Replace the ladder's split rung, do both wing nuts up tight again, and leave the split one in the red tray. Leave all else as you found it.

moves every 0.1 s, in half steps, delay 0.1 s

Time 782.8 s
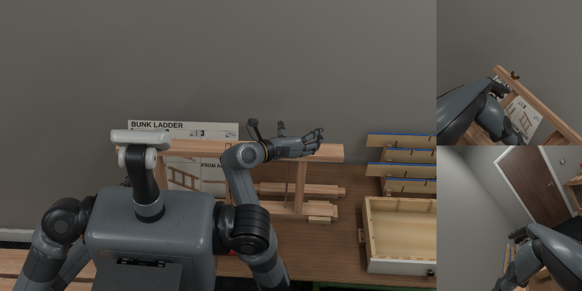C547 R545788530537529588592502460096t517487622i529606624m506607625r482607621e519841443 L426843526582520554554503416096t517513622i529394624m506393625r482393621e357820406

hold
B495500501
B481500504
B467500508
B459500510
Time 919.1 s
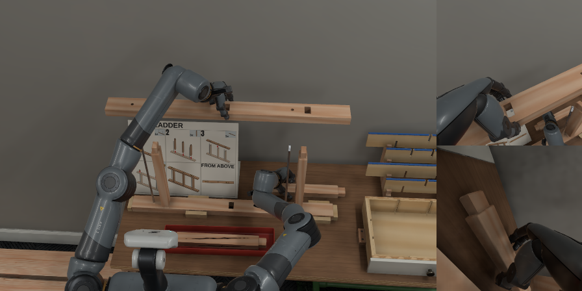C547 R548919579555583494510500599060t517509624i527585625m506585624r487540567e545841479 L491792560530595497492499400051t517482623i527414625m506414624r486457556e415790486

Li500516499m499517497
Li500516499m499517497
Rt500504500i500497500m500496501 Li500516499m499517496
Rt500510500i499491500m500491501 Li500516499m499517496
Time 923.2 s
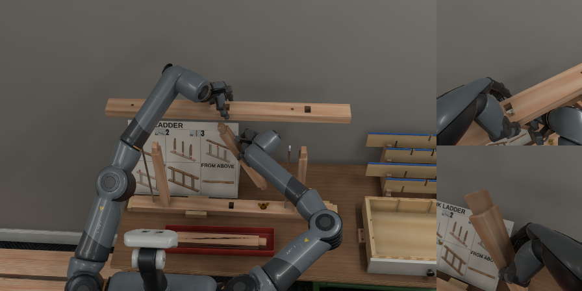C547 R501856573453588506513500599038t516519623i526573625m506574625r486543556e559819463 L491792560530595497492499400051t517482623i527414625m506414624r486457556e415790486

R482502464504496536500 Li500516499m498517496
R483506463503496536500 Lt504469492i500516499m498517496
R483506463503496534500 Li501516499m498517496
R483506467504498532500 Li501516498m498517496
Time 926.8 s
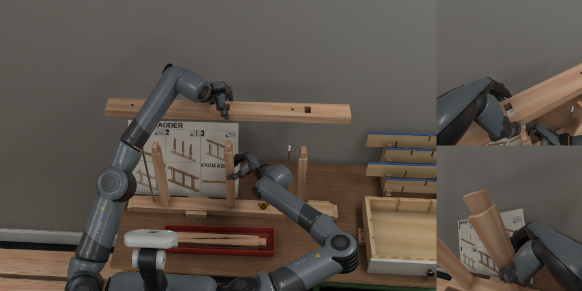C547 R493866559420559509511500599038t516519624i526573625m506574625r486543556e567826450 L491792560530595497492499400051t517482624i527415624m506415624r486457556e415790486

R497510497 Li501515499m498516497
R499510497 Li501515499m498516497
R499508497t505527493m500484494 Li501515499m498516497
R499508497e499496502 Li501515499m498516497
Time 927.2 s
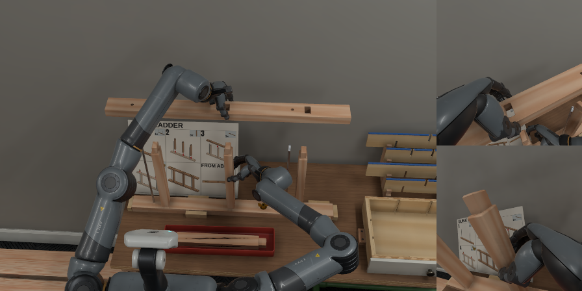C547 R493869559420559509511500599038t516519624i526573625m506574625r486543556e567827450 L491792560530595497492499400051t517482624i527415624m506415624r486457556e415790486

R499508497 Li501515499m498516496
R499506497500502500500t504528492 Li501515499m498516496
R499506497 Li501515499m498516496
R501498498500500500500 Li501515499m498516497
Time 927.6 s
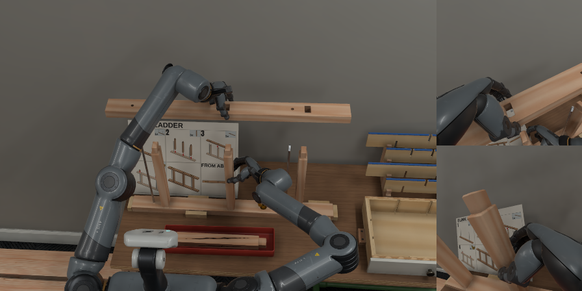C547 R493870559420559509511500599038t517519624i526573625m506573625r486543556e567827450 L491792560530595497492499400051t517482624i527415624m506415624r486457556e415789486

Rt504529492i499485497 Li501515499m498516497
R498498499 Li501515499m498516497
Li501515499m498516497
R499498497 Li501515499m498516497
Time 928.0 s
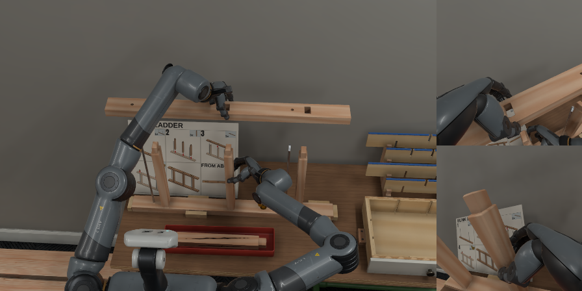C547 R493870560420559510511499599038t517519624i526573625m506573625r486543556e567827450 L491792560530595497492499400051t517482624i527415624m506415624r486457556e415789486

Li501515499m498516497
Rt502522495i499489498m500488496 Li501515499m498516496
Rt501508499i500496499m500496499 Li501515499m498517496
Rt500499500i500501500m500501500 Li501515499m498517496
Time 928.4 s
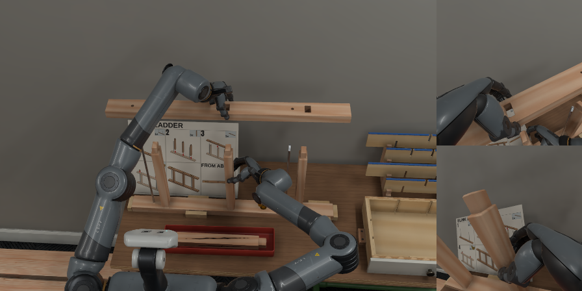C547 R493870559420559509511499599038t517519624i526573625m506573625r486543556e567827450 L491792560530595497492499400051t517482624i527415624m506415624r486457556e415789486

Rt500499500i500501500m500501500 Lt503468491i501515499m498516497
Rt500499500i500502500m500502500 Li501515499m498516497
Rt500498500i500502500m500502500 Li501515499m498516497
Rt500495500i501505500m500505500r500499502 Li501515499m498517497
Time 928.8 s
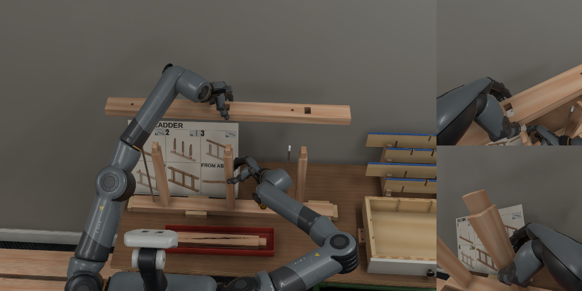C547 R493870559420559509511500599043t517516624i526576625m506576625r486543556e567827450 L491792560530595497492499400051t517482624i527415624m506415624r486457556e415789486

Rt500491500i501510500m500510500r500499505 Li501515499m498517496
Rt500488500i501514500m500514500r500498506 Li501515499m498517496
Rt500485500i502516500m500516500r500498506 Li501515499m498517496
Rr500499505 Li501515499m498517496
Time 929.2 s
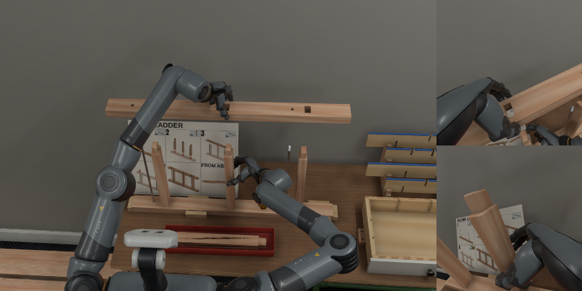C547 R493870559420559509511500599066t517506624i527588625m506588625r487541562e567827450 L491792560530595497492499400051t517482624i527415624m506415624r486457556e415789486

Rr500500504 Li501515499m498517496
Lt504468491i501515499m498517496
Li501515499m498517496
Li501515499m498517497
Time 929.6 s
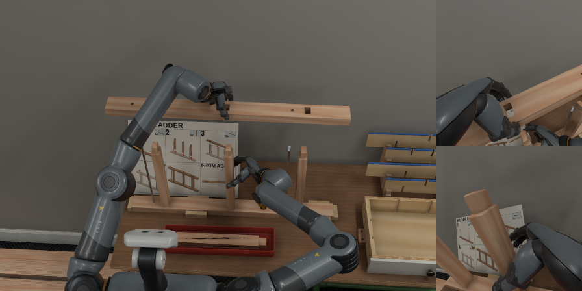C547 R493870559420559509511500599083t517497624i528596625m506596625r487540566e567827450 L491792560530595497492499400051t517482624i527415624m506415624r486457556e415789486

Li501515499m498517497
R503496497 L499498497t505468491i501515499m498517496
R516490498 L499504497i501515499m498517496
R527484498499498502500 L497512497i501515499m498517496
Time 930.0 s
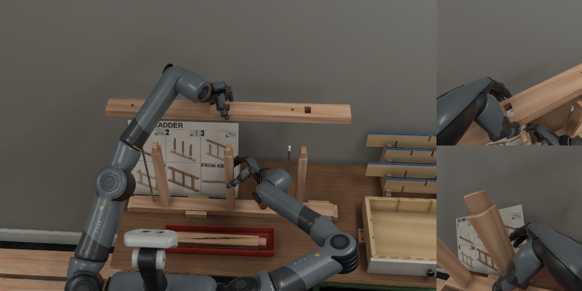C547 R493870559420559509511500599083t517497624i528596625m506596625r487540567e567827450 L491792560530595497492499400051t517482624i527415624m506415624r486457556e414789486

R536478496498498504500 L497520497i501515499m498517496
R539474490498496504500 L497524497t503468491i501515499m498516497
R538480470 L497528497501502498500i501515499m498516497
R535488447 L497528497i501515499m498516497
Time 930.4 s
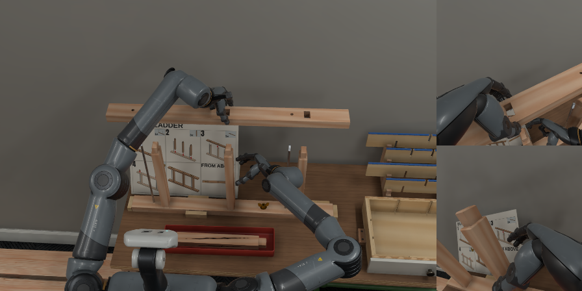C547 R501865558418557507509501600083t517497624i528596625m506596625r487540567e569827447 L491798560530595497492500400051t518482624i527415624m506415624r486457556e410791489

R530494423499498497500 L495528496498502499500i501515499m498516497
R527498409500498496500 L496526494i501515499m498516497
R532484413499500493500 L496528494i501515499m498517496
R538464429498500488500 L498528495501500498500i501515499m498517496
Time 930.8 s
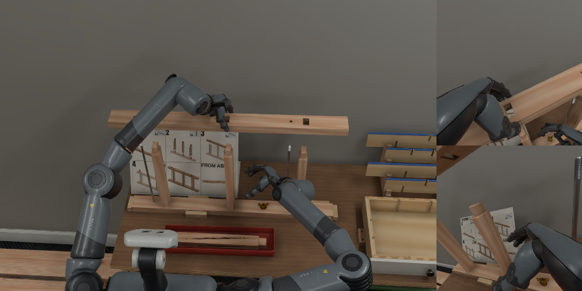C547 R508865541420559507509501600083t517497624i528596625m506596625r487540567e572821432 L490805559531595496491499400051t517482624i527415624m506415624r486457556e404793492

R547442448496498483500 L496526498i501515499m498517496
R556422465496498479500 L496524498i501515499m498517497
R559412473497498477500 L499520497500502500500i501515499m498517497
R561410473498498478500 L499516497i501515499m498516497
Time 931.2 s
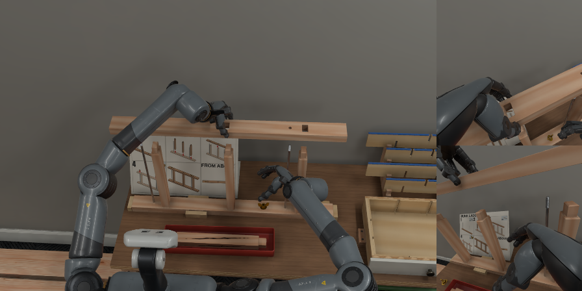C547 R520852531428569506509501600083t517497624i528596625m506596625r487540567e570810417 L490812559532595496491499400051t517482624i527415624m506415624r486457556e400796494

R562410471498500480500 L499516497i501515499m498516496
R561410473496500479500 L499516497i501515499m498517496
R563412479497500477500 L498514499i501515499m498517496
R565414484498500478500 L498510499i501515499m498517497
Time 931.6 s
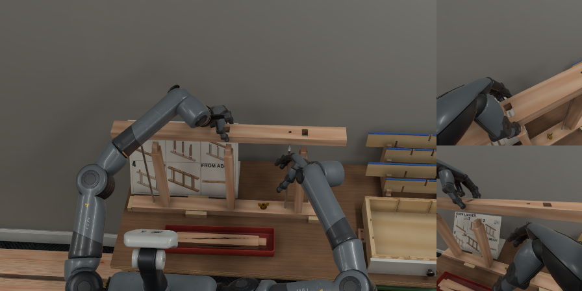C547 R533833525440580504509501600083t517497624i528596625m506596625r487540567e567806410 L490816559531595496490499401051t517482624i527415624m506415624r486457556e398798495

R567416489498498480500 L498506499i501515499m498516497
R570418492498500480500 Li501515499m498517496
R570418494498500480500 Li501515499m498517496
R566420497498500480500 Li501515499m498517496
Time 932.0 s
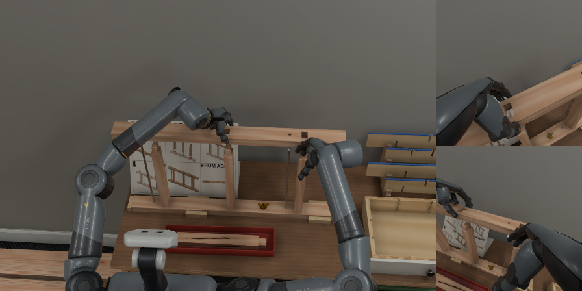C547 R549815523454589503509501600083t517497624i528596625m506596625r487540567e568806413 L490818559532595496490499401051t517482624i527415624m506415624r486457556e397798495

R558434516498500484500 Li501515499m498517497
R551452539498500488500e504516595 L498496499i501515499m498516497
R541476569499500493500e493512605 Li501515499m498517496
R529492592500500496500 Lt505468491i501515499m498517496
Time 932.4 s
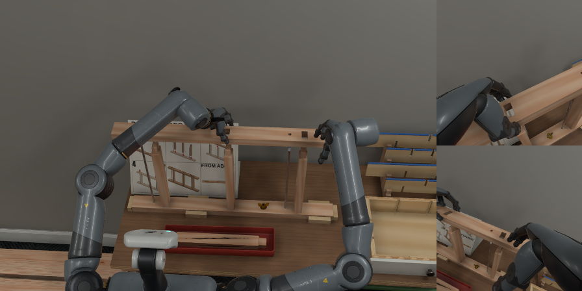C547 R562802528463593502508501600083t517497624i528596625m506596625r487540567e569810428 L490818559531595496490499401051t517482624i527415624m506415624r486457556e397798495

R523502601 Li501515499m498517496
R519502595 Li501515499m498517496
R514502571499502497500 Lt504468491i501515499m498516497
R508500544 Lt503468491i501515499m498516497
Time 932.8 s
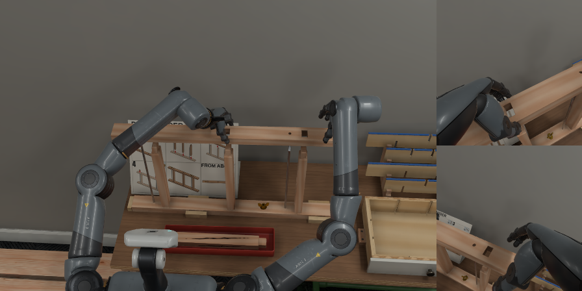C547 R567802549463593501508502600083t517497624i528596625m506596625r487540567e563811453 L490818559531595496490499401051t518482624i527415624m506415624r486457556e397798495

R504498521 Li501515499m498516497
R501498507 Li501515499m498516497
Li501515499m498516497
Li501515499m498516497
